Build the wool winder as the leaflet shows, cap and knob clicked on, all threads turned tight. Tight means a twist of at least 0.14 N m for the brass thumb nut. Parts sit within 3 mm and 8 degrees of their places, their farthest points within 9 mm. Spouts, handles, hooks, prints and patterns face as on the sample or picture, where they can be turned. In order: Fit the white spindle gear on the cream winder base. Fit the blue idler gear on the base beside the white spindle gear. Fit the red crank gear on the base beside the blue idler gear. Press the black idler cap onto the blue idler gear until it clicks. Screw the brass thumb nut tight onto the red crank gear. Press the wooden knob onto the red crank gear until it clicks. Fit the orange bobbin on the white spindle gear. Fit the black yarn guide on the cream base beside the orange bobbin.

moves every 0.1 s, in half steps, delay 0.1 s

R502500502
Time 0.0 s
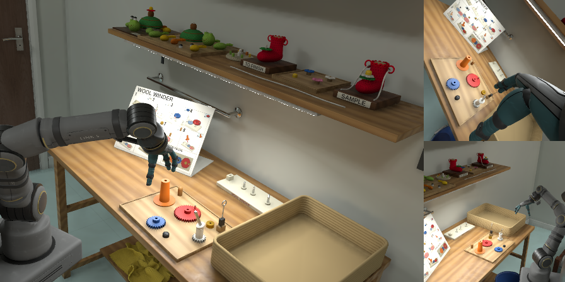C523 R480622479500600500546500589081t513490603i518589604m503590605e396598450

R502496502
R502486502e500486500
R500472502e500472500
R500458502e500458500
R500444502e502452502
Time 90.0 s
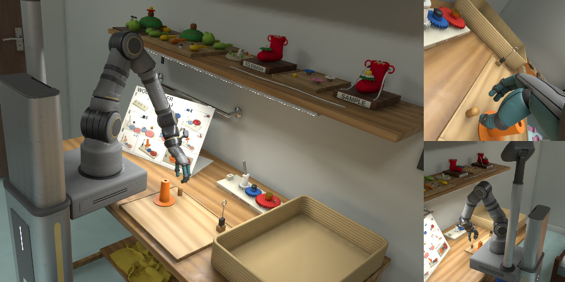C523 R491674567500600500554500416034t512516604i520563605m505563605e440559570

R502554500t500499500i500501500m500501500
R500546500t500503500i500499500m500498500
R500536500t500499500m500499500
R500522500t500502500
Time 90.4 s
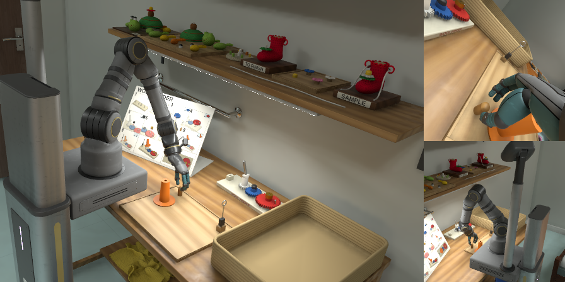C523 R491683567500600500554500416031t513518604i520562605m505562605e442565578

Rt501506499i500497500m500498500
Rt501510498i499496499m500496499
Rt500497501i500500501m500500501
Ri500502501m500502501
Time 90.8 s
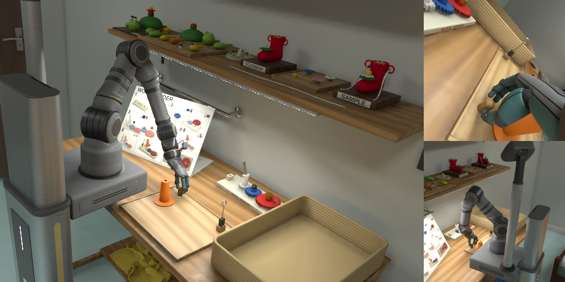C523 R491686567500600500554500416022t513524603i520559605m505559604e443567580

hold
Rt500502500i500497500m500497500
R502498498t500509500i500491500m500491500
R504498498t500506500i500494500m500495500
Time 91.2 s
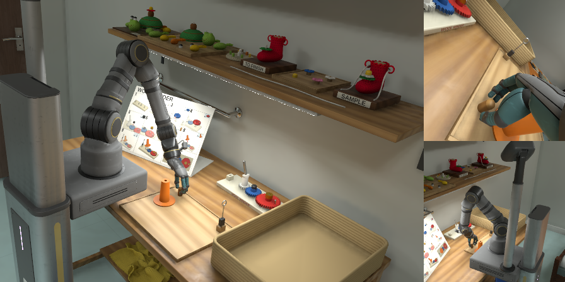C523 R491686567500600500554500416028t513519605i520560606m505560605e443567580

R504498498500502500500t500506499i500497499m500498499
Rt500502500i500497500m500497500
Rt500504500i500495500m500495500
Rt500499500i501500500
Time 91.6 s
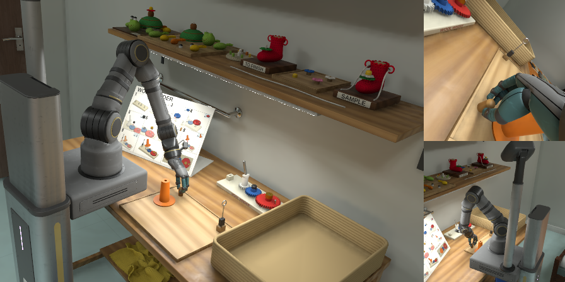C523 R492685567500600500553500415015t513526604i520553605m505554605e443567580

Rt500503499i500498499m500500499
Rt501508497i499496498m500499498
Rt501511497i499495499m500498499
R500498500t501509498i499495499m500497499
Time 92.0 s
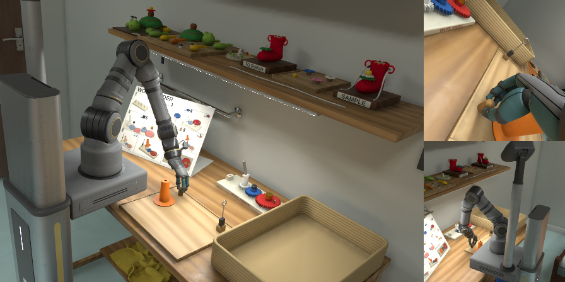C523 R492685567500600500553500415012t513527604i520552605m505551605e443567580

R502482500
R506464499500496500500i499493498
R529452495502486502500i499494498
R556450491505474505500
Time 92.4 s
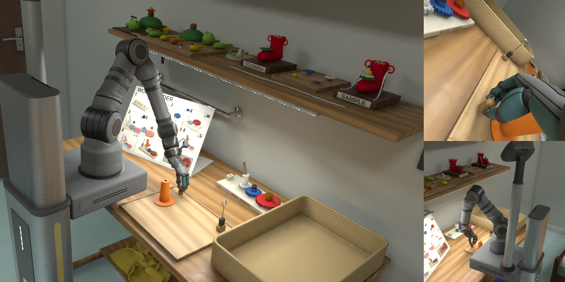C523 R492683567500600500553500415011t513528604i520552606m505551605e442565578

R580458489507464507500
R596468487507458507500
R602474486507456507500
R604476486507454507500
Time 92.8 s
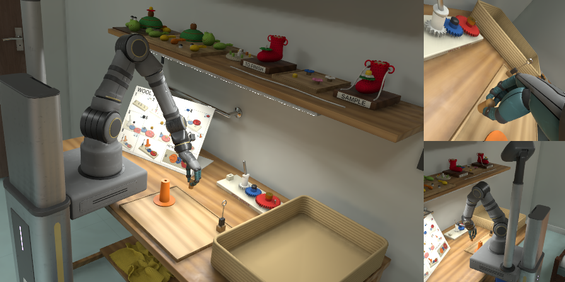C523 R503675566496600504568505427011t513528604i520552605m505551605e445561570

R604476486505452507500t502510497i499494498m500497499
R606478487503452504500t502511497i498493498m500496499
R606480487502452502500t502512495i498492497m499495498
R606480487502452502500
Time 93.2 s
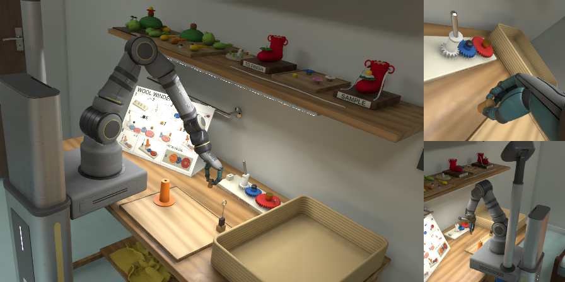C523 R521671563491599505585511449010t513528604i520552605m506550605e453561563

R606482487502452500500t502512496
R606482487500452498500m500496498
R604482486500450496500
R602484486501450494500
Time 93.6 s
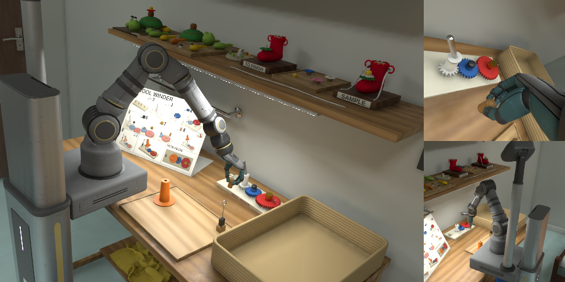C523 R539668561489599503596512475010t513528604i520552605m505550604e464564553

R602484486501452494500
R602486488501452492500
R602488488501452490500
R600494488503454488500
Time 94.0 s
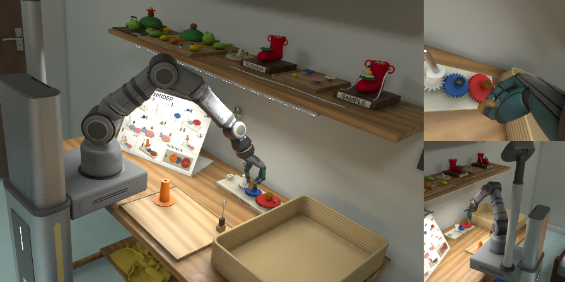C523 R557666559491600500600509504010t513528604i520552605m505550604e474570539

R596508487503456488500m500497499
R588524488503458488500
R562540489503470492500
R535546494503482494500
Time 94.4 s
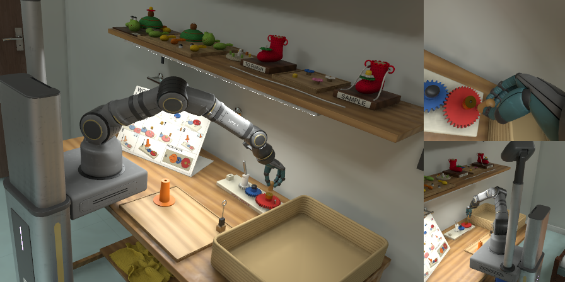C523 R574666556498600499595502531010t513528604i520552605m505550604e483585526

R512534499
Rt501508498i499494499m500499500
hold
Ri499494498
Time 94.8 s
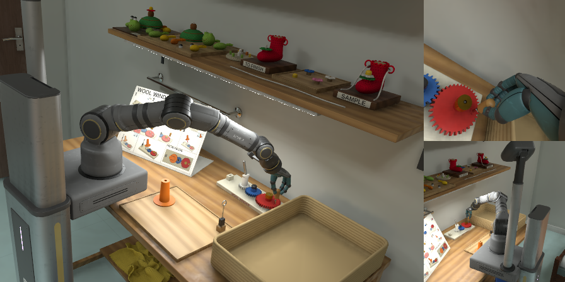C523 R579672555500600501593500538010t513528604i520552605m505550605e487594523

Rm500498499
R500500502
hold
R500500502
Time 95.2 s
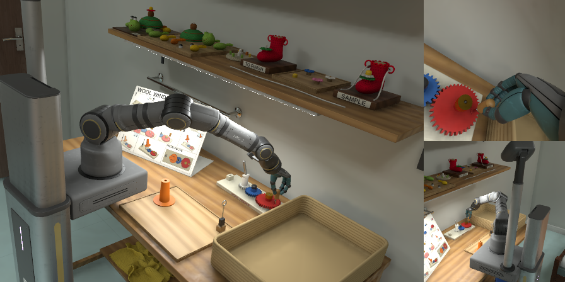C523 R579672555500600501593500538011t513528604i520552605m505550605e487594523

R500500502
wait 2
R498502502
R498506500502500498500
R498508500
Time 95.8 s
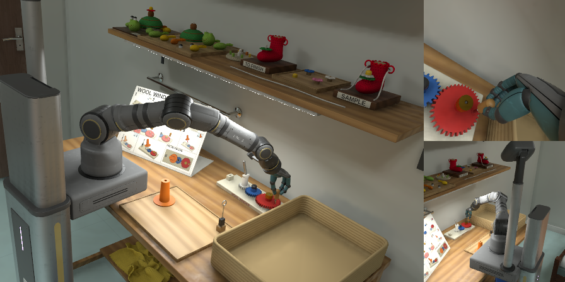C523 R579673556500600501593499538011t513528604i520552605m505550605e487594524

R498510500504500497500
R498510502
R498512502
R498512500
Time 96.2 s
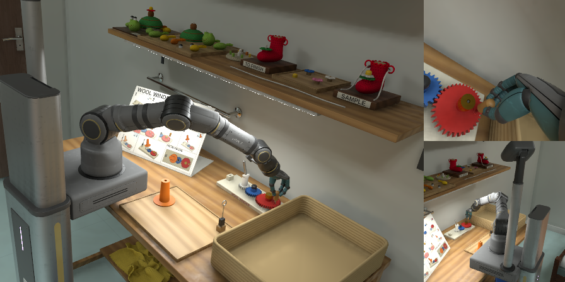C523 R578674556502600503593497538011t513528604i520552605m505550605e486594522

R500512500
R500512500
R500512500
R500512500
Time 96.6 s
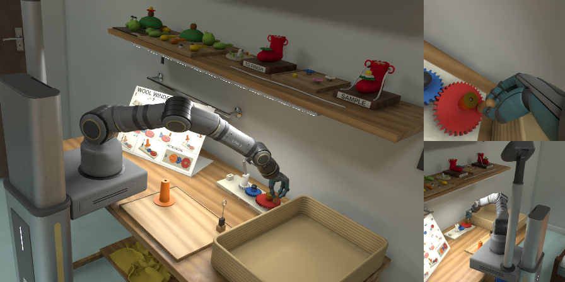C523 R578677556502600503593497538011t513528604i520552605m505550605e487595522

R500512502
R500508502
hold
R500502500
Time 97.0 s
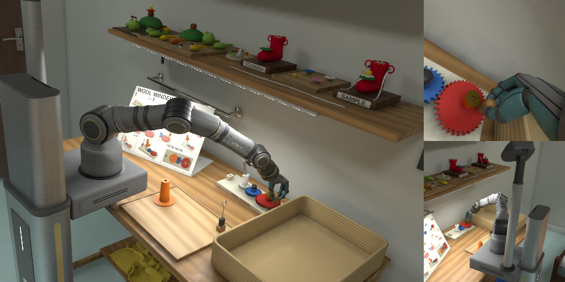C523 R578678556502600503593497538011t513528604i520552605m505550605e487596523

hold
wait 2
Rt501504499i500497499m500499500
Rt500499500i500499500m500499500
R500500502500502500500i500501500m500501500
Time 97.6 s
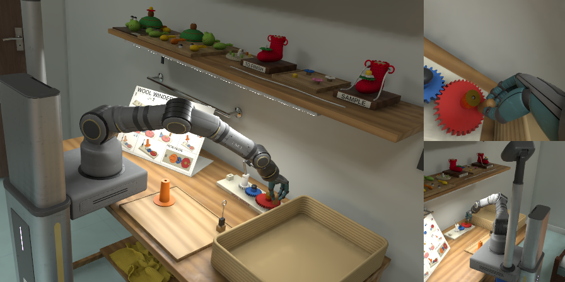C523 R578678556502600503593497538011t513528604i520552605m505550605e487597523

Rt500499500i500502500m500502500
R500488502498500502500t500498500i500503500m500503500
R502476502496500503500t500497500i500503500m500503500
R502468502496500503500t500495500i500504500m500505500
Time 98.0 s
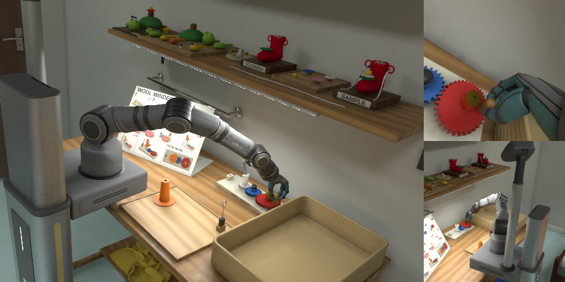C523 R578678556502600503593497537015t512526604i520554605m505552605e487596523

R502470502496500503500
R500480500
hold
Rm500501500
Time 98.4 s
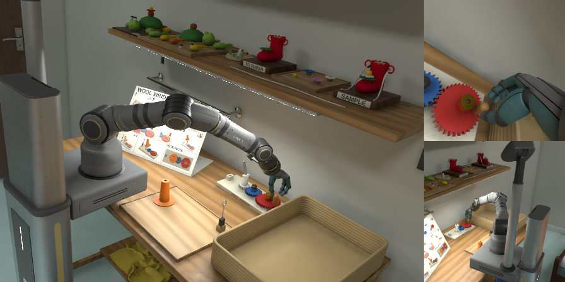C523 R579673556500600500593500537024t512522604i520558605m505557605e487594524

hold
hold
Rt501505500i500494500m500495500
R502500502
Ri500494500m500495500
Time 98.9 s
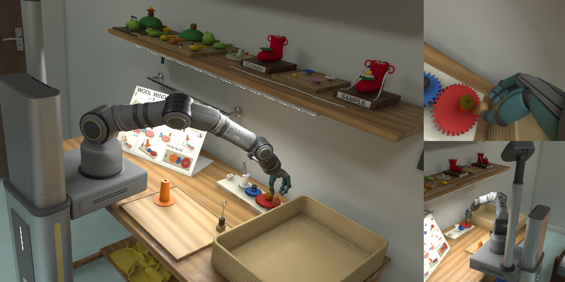C523 R579673556500600500593500538020t512524604i520555606m505555605e487594524

Rt500504500i500494500m500495500
Rt500504500i500494500m500495500
Rt500504500i500494500m500495500
Rt500504500i500493500m500495500
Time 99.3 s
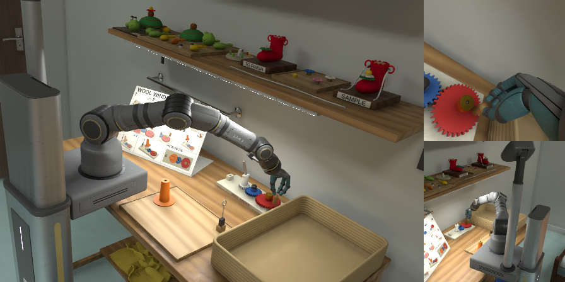C523 R579673556500600500593500538008t513528604i520548606m505549605e487594524

Rt500504500m500495500
Rt500504500m500495500
R500500500t500504500m500496500
R500504500t500505500
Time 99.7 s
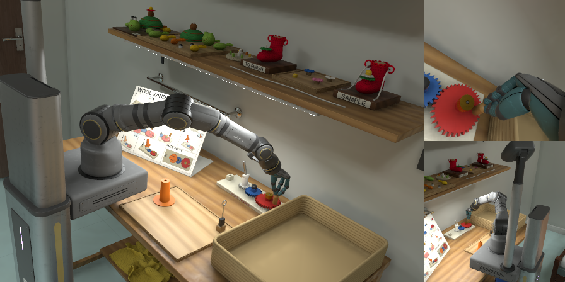C523 R579673556500600500593500538000t513533604i520543606m505543606e487594524

R500510500t500505499i499497499m500498499
R500514500t501511496i498494498m500494497
R500516502t500507497i499496498m500496498
R498518502t501512495i498492497m499494497
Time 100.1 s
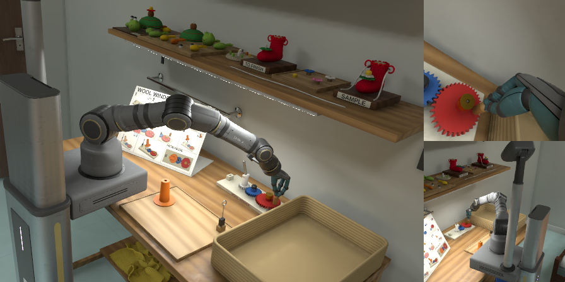C523 R579674556500600500593500537000t513536604i520542605m506541605e487594524

R498522504t500507498i499493498m499497499
R498522502t501507498
R498518502i498496498
R498504504
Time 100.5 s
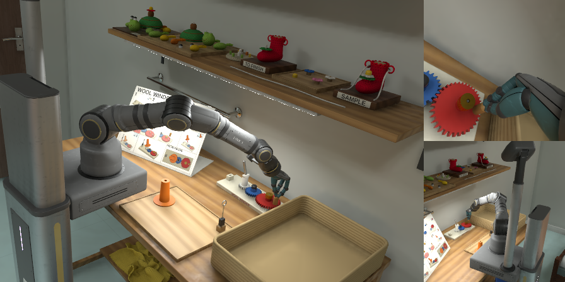C523 R579675556501600500593499537000t512535605i521538604m505540604e487595525

R498490504e497496492
R498488504
Rt501504499i499501501m501500500
R500494500
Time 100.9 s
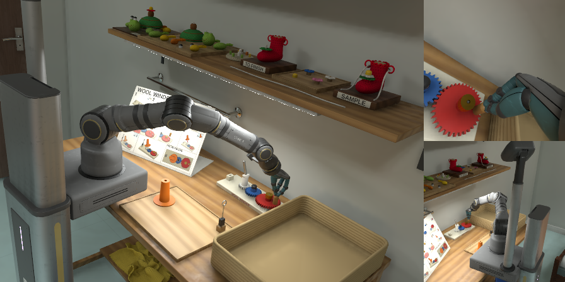C523 R579674556500600500593500538000t512534605i520538604m505540605e487595524

Rt501506498m500499499
Rt501507498i500499500m499498499
Rt501508497i500498499m499497498
Rt501509497i499497499
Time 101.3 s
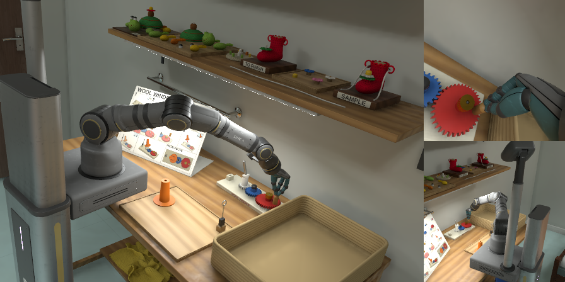C523 R579673556500600500593500538000t512535605i520541605m505541605e487594524

R500498500t501511496i498495498m500495498
Rt501505498i499497499m500498499
Rt500502499i500499499m500499499
Rm500499499
R500500500i499498499
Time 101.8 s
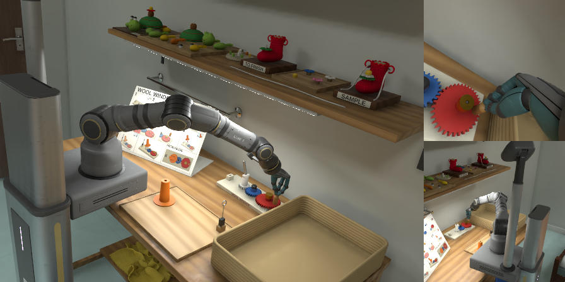C523 R579673556500600500593500538000t513536604i520541605m505541605e487594523

hold
Rt501503499
R498490500t501500499i500501500m500502500
R492474499502498498500t500490501i501511502m500512502
R470462498507492495500t500478501i501522501m500520501
R438460497515482492500t500477501i500520500m500521500
